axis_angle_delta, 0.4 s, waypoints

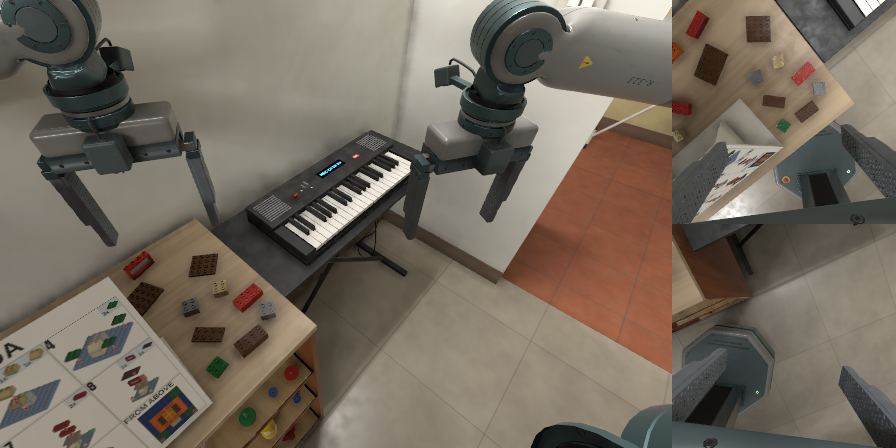R 433 -296 1103, 0 0 -100, 0 -100 0, 128. L 508 124 1137, 0 0 -100, 0 -100 0, 128. Base. Head -16 46. Camera 135 -26 1467, 67 -19 -72, -27 -96 0

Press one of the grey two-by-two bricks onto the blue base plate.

right position: -0.1 0.2 0.1; rotation: -0.86 -0.51 -0.05 0.2
left position: -0.1 0.2 0.0; rotation: -0.83 -0.54 0.15 0.2
base: 1.7 -2.5 0.2
